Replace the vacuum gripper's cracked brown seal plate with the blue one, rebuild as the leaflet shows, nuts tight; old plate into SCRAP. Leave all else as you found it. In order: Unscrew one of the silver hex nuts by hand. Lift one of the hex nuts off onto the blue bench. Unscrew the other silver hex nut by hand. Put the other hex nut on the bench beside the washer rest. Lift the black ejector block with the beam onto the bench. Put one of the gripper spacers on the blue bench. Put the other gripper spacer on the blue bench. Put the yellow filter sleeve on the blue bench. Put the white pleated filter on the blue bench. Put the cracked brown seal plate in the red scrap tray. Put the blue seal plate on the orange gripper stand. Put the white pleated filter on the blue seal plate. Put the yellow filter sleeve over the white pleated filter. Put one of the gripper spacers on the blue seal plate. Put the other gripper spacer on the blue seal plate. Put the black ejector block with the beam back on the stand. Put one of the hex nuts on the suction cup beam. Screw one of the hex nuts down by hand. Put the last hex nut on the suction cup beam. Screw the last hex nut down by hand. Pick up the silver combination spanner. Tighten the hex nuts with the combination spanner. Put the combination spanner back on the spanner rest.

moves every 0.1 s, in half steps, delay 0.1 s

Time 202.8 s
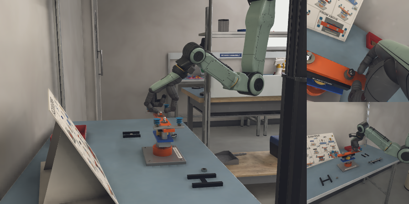C510 R506560537500600500400500510008t523537629i524576631m508552589r487548579e604536579

R482500457
R498500453
R512500465
R524502489
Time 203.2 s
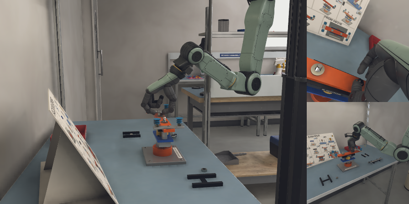C510 R504560528500600500400500510009t522536629i524576631m508552589r487548579e599535575

R525500520
R518500543
R503500549
R488502539
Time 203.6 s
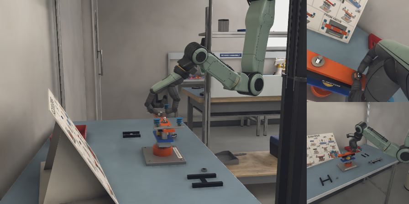C510 R507560533500600500400500509010t523537629i523579632m508552589r487548579e603536578

R476502511i500497499
R475500480i500499500
R483498459
R500500452i500501500
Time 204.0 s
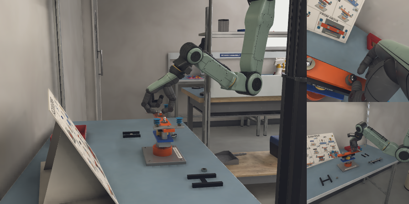C510 R503560533501600500400501510010t520535629i524576631m508552589r487548579e601536577

R511500464
R522502490
R525500520
R518500540
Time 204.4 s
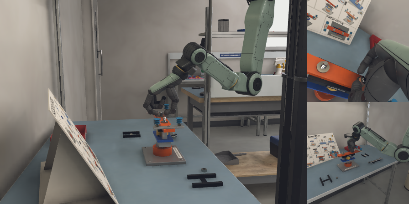C510 R506560528500600500400500510008t523537629i524576631m508552589r487548579e601536576

R502500547
R489502541i500495498
R476502511
R475500480i500499500
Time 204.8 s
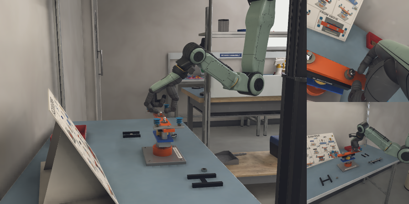C510 R506560536500600500400500510008t523537629i523576630m508552589r487548579e604536579

R483500459
R498500453
R511498464
R524502489
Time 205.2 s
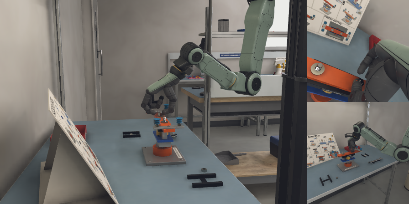C510 R504560528500600500400500510009t522536629i523576631m508552589r487548579e600535575

R525502520
R518500540
R503500549
R489502541
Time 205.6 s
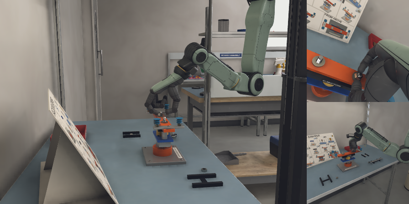C510 R507560532500600500400500509010t523537629i523580632m508552589r487548579e603536578

R476500511i500497499
R475500480i500499500
R483500459
R498500453
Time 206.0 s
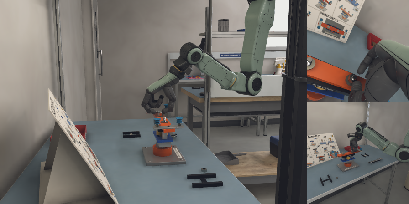C510 R503560533501600500400501510010t520535629i524576631m508552589r487548579e601536577

R511498464
R524502489
R525502520
R517500541
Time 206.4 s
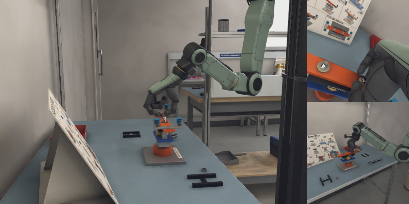C510 R507560528500600501400500510008t523537629i523576631m508552589r487548579e601536576

R503500549i500499499
R493502543
R491500524i500497499
Ri500499500
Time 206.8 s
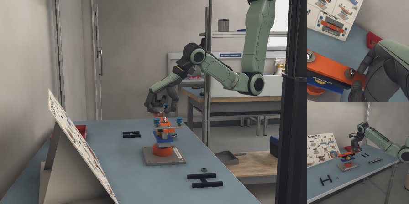C510 R506560537500600500400500510008t523537629i524576630m508552589r487548579e604536579

R497500499
Ri500501500
R497500499
R489500488
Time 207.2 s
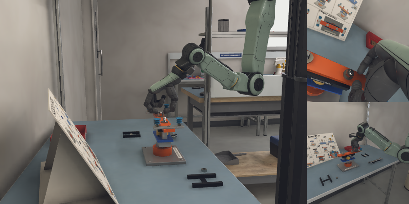C510 R506560537500600500400500510008t523537629i524576631m508552589r487548579e604536579

R478500474
R483500459
R498500453
R510500462
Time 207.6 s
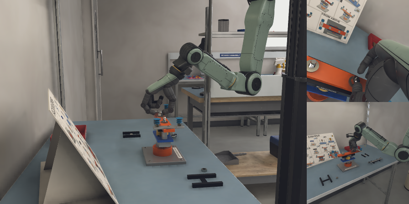C510 R503560531500600500400500509010t520535630i524576630m508552589r487548579e600536576

R523502487
R525500520
R519498542
R503500549i500499500
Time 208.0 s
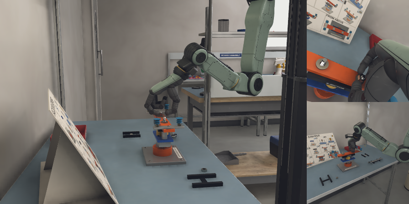C510 R507560530500600500400500509010t523537629i524579632m508552589r487548579e602536577

R488502539i500495499
R475502509i500497499
R474502478i500499500
R483500459
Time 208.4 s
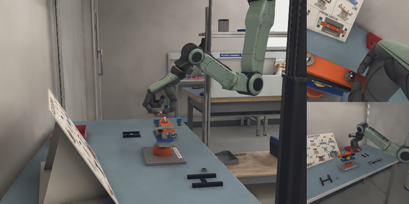C510 R504561535500600500400500510008t523537629i524576630m508552589r487548580e603536578

R498498453t501501500i500501500
R511500464
R524502489t501502499
R525500520
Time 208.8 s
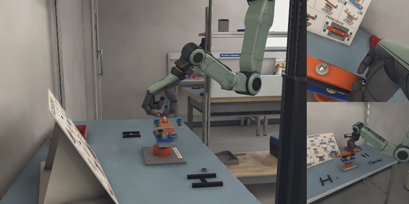C510 R505561527500600500400500510009t522536629i524576630m508552589r487548580e600535575

R518498543
R502500547i500499500
R488502539i500495499
R478502510
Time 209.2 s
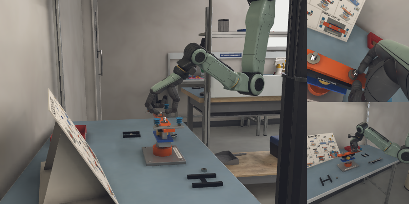C510 R507560535500600500400500510008t522537628i524577631m508552589r487548580e604536579

R474502478i500499500
R483500459t500499501
R498498453i500501500
R511500464t503502499
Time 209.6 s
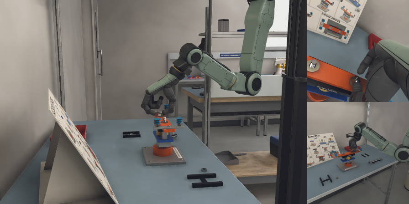C510 R503561531500600500400500510010t520535630i524576631m508552589r487548580e601536576

R523502487
R525500520
R518498543
R503500549
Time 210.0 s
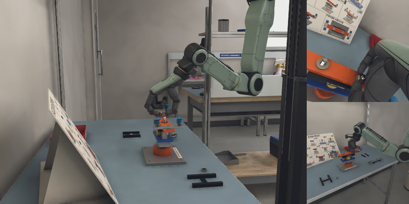C510 R507560530500600500400500509010t522536629i524579632m508552589r487548579e602536577

R489502541i500495498
R476502511i500497499
R474500478i500499500
R482500457
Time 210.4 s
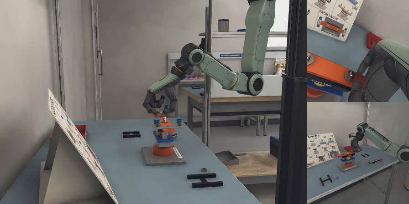C510 R504561535500600500400500510008t522536629i524576630m508552589r487548580e603536579

R498500453
R512500465t503503499
R524502489
R524500518
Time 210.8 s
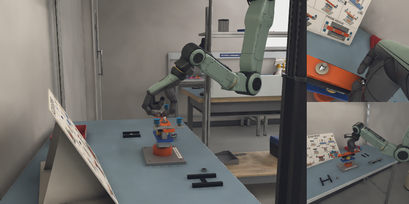C510 R505561527500600500400500510008t523537629i523576631m508552589r487548580e600535575

R518498540
R503502549
R489502541t499499500
R478500510i500497499
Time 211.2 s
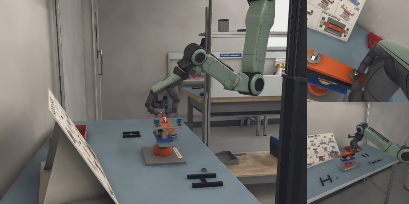C510 R507561535500600500400500510008t523537629i523577631m508552589r487548580e604536579

R475500480i500499499
R483502459
R498500453i500501500
R512498465t503502499
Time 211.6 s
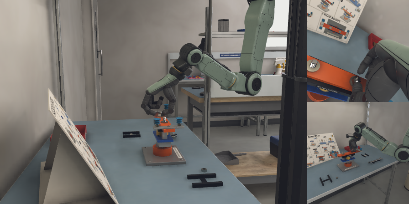C510 R503561530500600500400500509010t520535629i524575630m508552589r487548580e601536576

R522502490
R525502520
R518498540
R502500547
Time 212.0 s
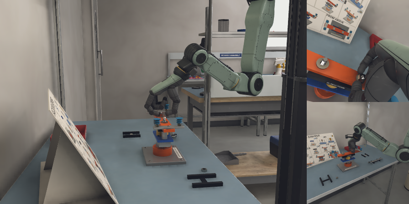C510 R507561530500600500400500509010t522536629i524580632m508552589r487548580e603536577

R489502541i500495499
R478502510
R475500480i500499500
R483500459
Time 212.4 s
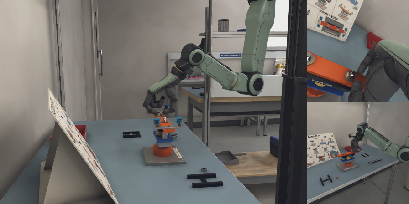C510 R504561535500600500400500510008t522536629i523576631m508552589r487548580e603536579

R498500453
R511500464
R523500487t502502500
R524500518
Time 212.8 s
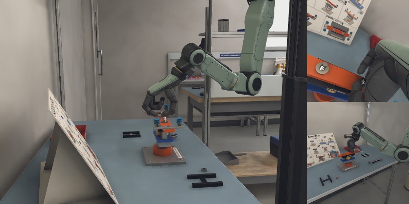C510 R505561527500600500400500510009t522536629i523576631m508552589r487548580e600535575

R518500543
R502502552
R492502558
R493500536498502501500i500496499
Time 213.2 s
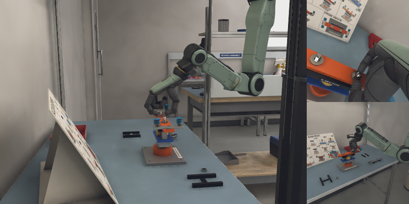C510 R507561534500600501400500509009t523537629i524577631m508552589r487548580e604536579

Ri500499500
hold
R499500494
hold
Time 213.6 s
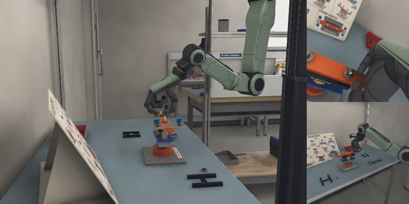C510 R506561537500600500400500510008t523537629i524576631m508552589r487548580e605536580

hold
hold
R501498502
hold
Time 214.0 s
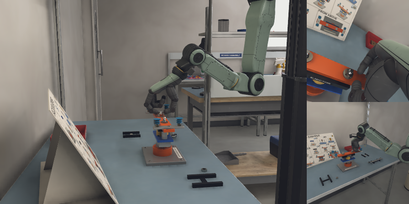C510 R506561537500600500400500510008t523537629i524576631m508552589r487548580e605536580

R500500500
R499500503
hold
R499498503
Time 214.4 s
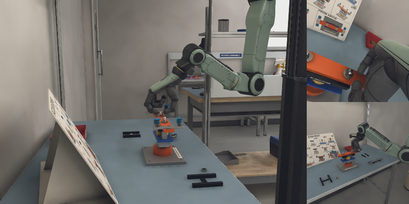C510 R506561537500600500400500510008t523537629i524576631m508552589r487548580e605536580

R500488500
R501476497t500497500i500503500
R502458496t500496500i500504500
R506448490500498500500
